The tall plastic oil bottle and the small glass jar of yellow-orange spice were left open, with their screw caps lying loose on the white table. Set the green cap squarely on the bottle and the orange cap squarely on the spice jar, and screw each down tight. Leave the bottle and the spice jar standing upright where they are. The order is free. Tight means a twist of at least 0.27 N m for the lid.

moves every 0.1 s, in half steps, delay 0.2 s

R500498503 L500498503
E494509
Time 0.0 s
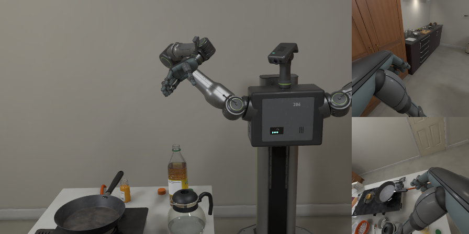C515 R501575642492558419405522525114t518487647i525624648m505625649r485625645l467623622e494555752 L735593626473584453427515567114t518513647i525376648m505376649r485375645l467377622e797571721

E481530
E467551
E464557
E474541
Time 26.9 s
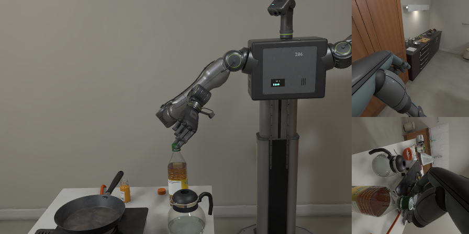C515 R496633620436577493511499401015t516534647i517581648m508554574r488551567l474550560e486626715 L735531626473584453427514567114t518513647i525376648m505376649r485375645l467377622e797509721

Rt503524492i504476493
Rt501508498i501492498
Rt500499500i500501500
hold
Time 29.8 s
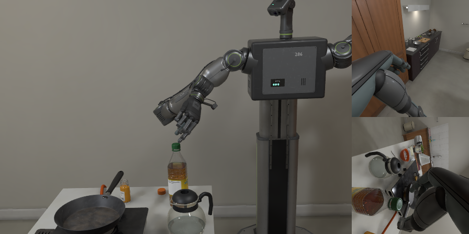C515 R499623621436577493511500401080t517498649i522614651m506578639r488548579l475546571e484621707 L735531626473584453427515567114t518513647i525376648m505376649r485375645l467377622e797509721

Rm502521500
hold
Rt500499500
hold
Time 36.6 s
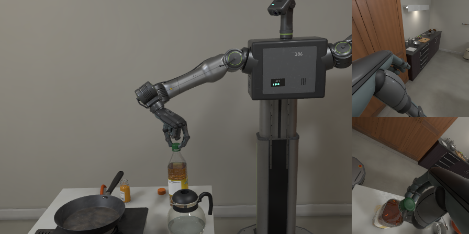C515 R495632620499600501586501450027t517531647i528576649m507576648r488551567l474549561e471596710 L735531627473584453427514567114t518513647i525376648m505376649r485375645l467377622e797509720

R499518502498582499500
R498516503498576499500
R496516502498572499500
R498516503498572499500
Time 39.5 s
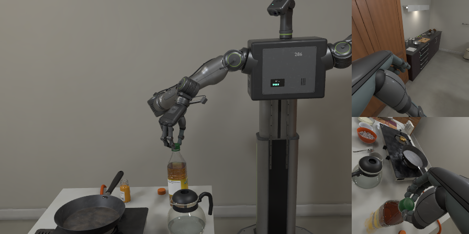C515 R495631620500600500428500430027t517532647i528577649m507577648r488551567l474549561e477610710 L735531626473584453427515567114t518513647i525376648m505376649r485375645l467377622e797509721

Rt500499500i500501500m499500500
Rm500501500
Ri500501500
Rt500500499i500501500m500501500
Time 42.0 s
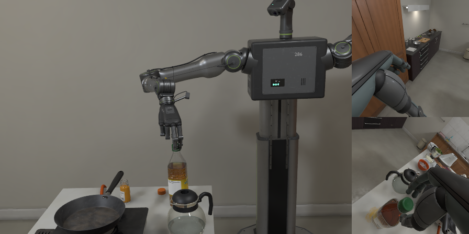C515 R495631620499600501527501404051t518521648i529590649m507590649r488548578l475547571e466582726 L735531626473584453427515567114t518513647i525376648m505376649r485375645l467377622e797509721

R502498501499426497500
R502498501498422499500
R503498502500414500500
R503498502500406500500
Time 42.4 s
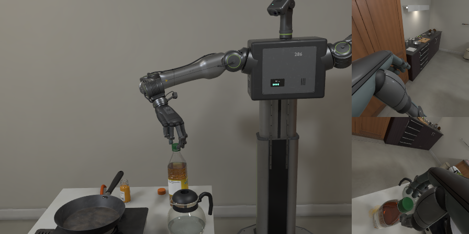C515 R495631620500600500566500425051t518521648i529590649m507590649r488548578l475547571e468588720 L735531626473584453427515567114t518513647i525376648m505376649r485375645l467377622e797509721

R503498502502398501500
R503498502502400501500
R503496502502410501500
R502496504502438501500
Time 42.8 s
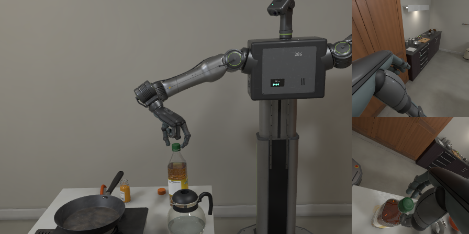C515 R495631620500600499597499475051t518521648i529590649m507590649r488548578l475547571e473598703 L735531626473584453427515567114t518513647i525376648m505376649r485375645l467377622e797509721

hold
hold
hold
hold
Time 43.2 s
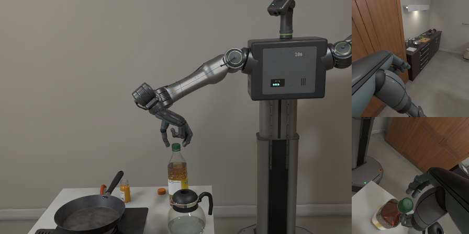C515 R495631620501600499600499502051t518521648i529590649m507590649r488548578l475547571e477601694 L735531626473584453427515567114t518513647i525376648m505376649r485375645l467377622e797509721

hold
hold
R503500499
hold
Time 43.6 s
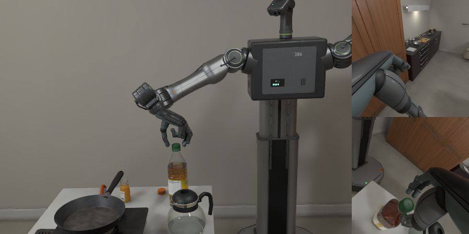C515 R495631620500600500600500502051t518521648i529590649m507590649r488548578l475547571e477601693 L735531626473584453427515567114t518513647i525376648m505376649r485375645l467377622e797509721

R502500501
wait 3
Rt500504500i500496500m500497500
Rt500505500i500494500m500495500
Rt500505500m500495500
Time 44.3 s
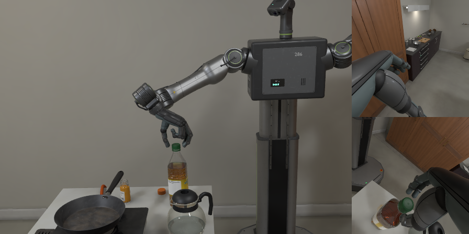C515 R495631620500600500600500502051t518521648i529590649m507590649r488548578l475547571e478602693 L735531626473584453427515567114t518513647i525376648m505376649r485375645l467377622e797509721

Rt500505500i500494500m500495500
Rt500504500i500494500m500495500
Rt500504500i500494500m500495500
Rt500505500i500494500m500495500
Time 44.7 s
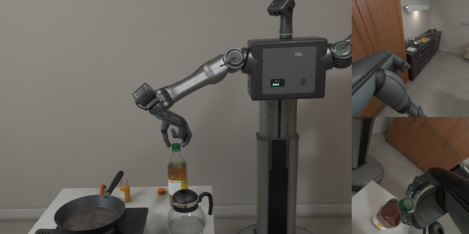C515 R495631620500600500600500502038t518528648i529583649m507584649r488548578l475547571e478602693 L735531626473584453427515567114t518513647i525376648m505376649r485375645l467377622e797509721

Rt500501500i499499500m500495500
Rm500495500
Rt500507498i499495499m500498499
Rt502521495i499489497m500493497r500500497l500500498
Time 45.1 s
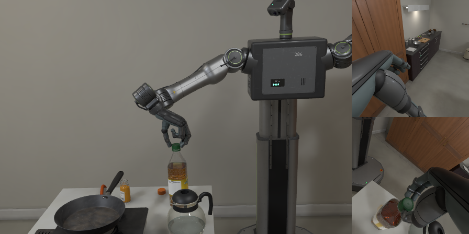C515 R495631620500600500600500502032t518529649i528579650m507579650r488548578l475547571e478602693 L735531626473584453427515567114t518513647i525376648m505376649r485375645l467377622e797509721

Rt502524494i499487497m500491496l501500497
Rt502524493i498487496m500490496r500500496
Rt502525493i498486496m499489496r500500497l501501497
Rr500500497l501500497
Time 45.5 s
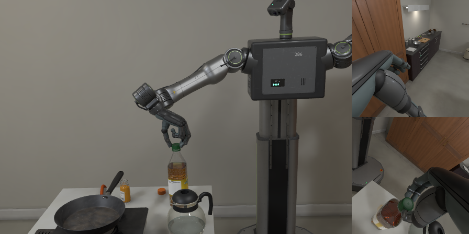C515 R495631620500600500600500502029t518531648i529578650m508578649r489548576l475547569e478602693 L735531626473584453427515567114t518513647i525376648m505376649r485375645l467377622e797509721

Rt502526492r500500497l500500497
Rr500500497l500500497
Rr500501497l500500497
R501502503i497486496r499501497l500501497
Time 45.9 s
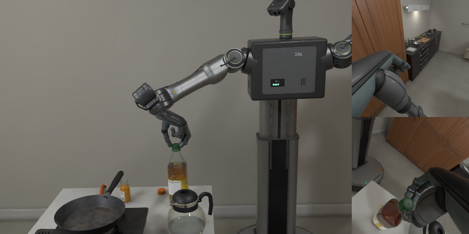C515 R495631620500600500600500502028t518532648i529578650m507578649r489548572l475547565e478602693 L735531626473584453427515567114t518513647i525376648m505376649r485375645l467377622e797509721

R501510503
R501518503r499501498
R502522501t503529490i498484495m500487495l500501499
R502524501500510500500t504533488i498482494m500486494r500502498
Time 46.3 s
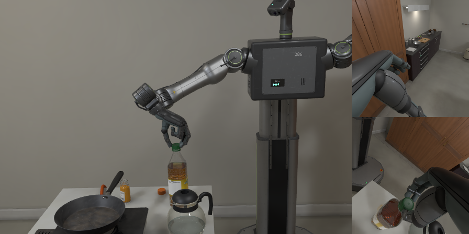C515 R495631620500600500600500502028t517532648i528578649m507578649r488549569l475548562e478602693 L735531626473584453427515567114t518513647i525376648m505376649r485375645l467377622e797509721

R499522502500532500500t504535487m500486494l500501499
R499522502502556501500r500502499l500501499
R496520502501580498500
R499520502501592498500t505535488
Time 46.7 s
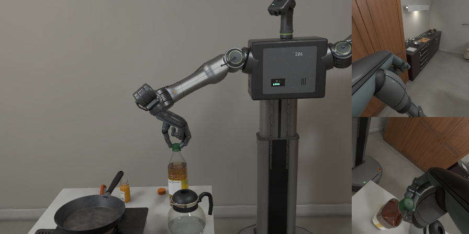C515 R495632620500600500600500491027t516531648i529576649m507576647r488550567l474549561e476601698 L735531627473584453427514567114t518513647i525376648m505376649r485375645l467377622e797509720

R496520502498598499500
R499520502498594499500 L497498501
R499520502498588499500
R499520502497580498500
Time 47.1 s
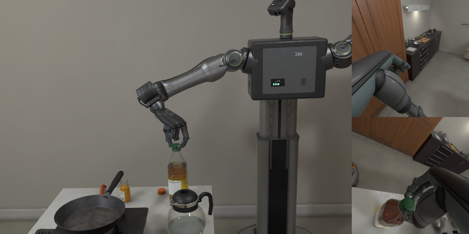C515 R495632620499600501580501440027t516531648i529576649m507576647r488551567l474550560e470593715 L735531627473584453427514567114t518513647i525376648m505376649r485375645l467377622e797509721

R497522501497568498500
R497524501498556499500
R497526501498548499500
R497528501500548500500
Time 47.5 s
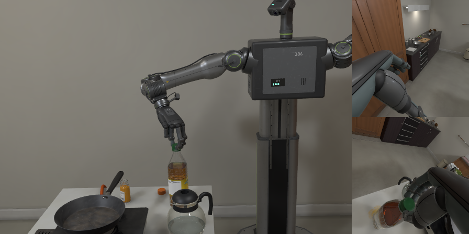C515 R496632620500600500545500410027t515531647i529576648m507577647r488551567l474550560e467587724 L735531627473584453427515567114t518513647i525376648m505376649r485375645l467377622e796508721

R497528501500552500500
R497528501501556498500
R494528501501560498500
R494528501501560498500
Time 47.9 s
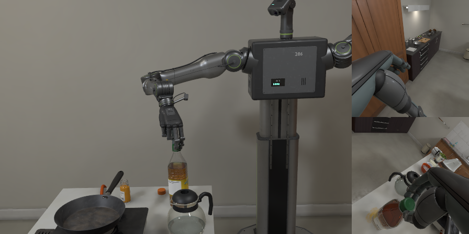C515 R496633620499600500516500401027t513531647i529575648m507577647r488551567l474550560e467587726 L736531627473584453427515567114t518513647i525376648m505376649r485375645l467377622e797508721

R494526501500562500500
R494526501500562500500
R493526500500562500500
R492526502501556498500
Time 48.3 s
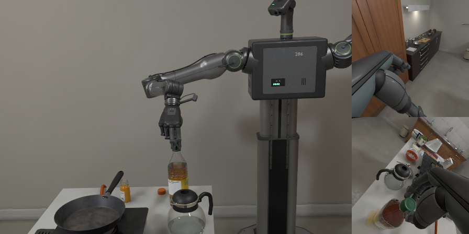C515 R496633619500600499475499403026t510532647i529574648m507578647r488551567l474550560e469594723 L736531627473584453427515567114t518513647i525376648m505376649r485375645l467377622e797508721

R493524503503540499500
hold
hold
hold
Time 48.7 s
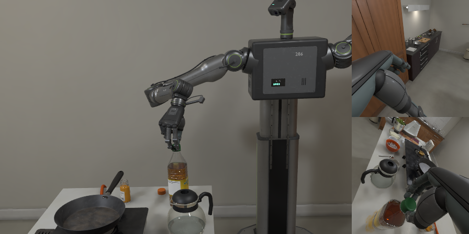C515 R496633619499600499452499412025t507533646i529573648m507578648r488551567l474550560e472602718 L736531627473584453427514567114t518513647i525376648m505376649r485375645l467377622e796508722

hold
R494516506501492498500
R494510506501480498500
R493504507501470498500
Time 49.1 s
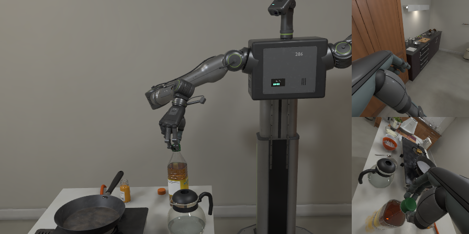C515 R496633619499600499452499412025t507533646i529573648m507578648r488551567l474550560e472602718 L736531627473584453427514567114t518513647i525376648m505376649r485375645l467377622e796508722

R494498506501466498500
R494496506501464498500
R498496503501466498500t508534488
R498496503500476500500
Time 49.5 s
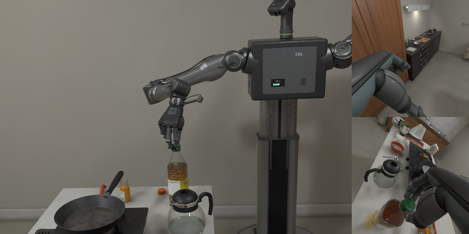C515 R495632619500600500471500404027t513532647i530575649m507577648r488551567l474550560e469593723 L735531626473584453427515567114t518513647i525376648m505376649r485375645l467377622e797508721

Rt504534488i496483495m500486495
hold
hold
hold
